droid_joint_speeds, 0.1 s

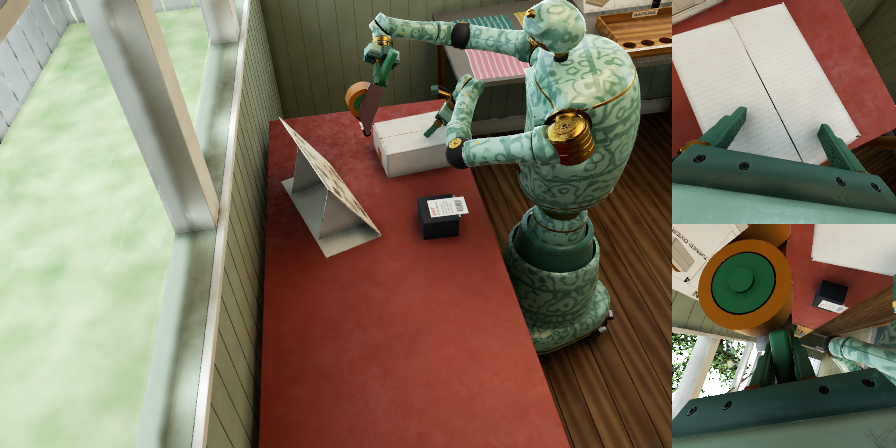R joints 88 38 -58 66 156 -96 113, 600 -146 322, -1 88 -47, -83 -27 -49, 22. L joints 75 -14 -86 90 68 -113 114, 430 -191 120, 55 -21 -81, -35 -94 0, 100. Torso joints 292. Base. Camera 418 1543 1353, 17 -70 -70, -99 -13 -11

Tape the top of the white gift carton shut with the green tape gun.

[0.00, 0.01, 0.00, 0.03, -0.01, 0.01, 0.01, 0.89, 0.01, -0.07, -0.01, -0.10, -0.03, 0.00, 0.01, 0.09, 0.000, -0.006, 0.037, -0.03]
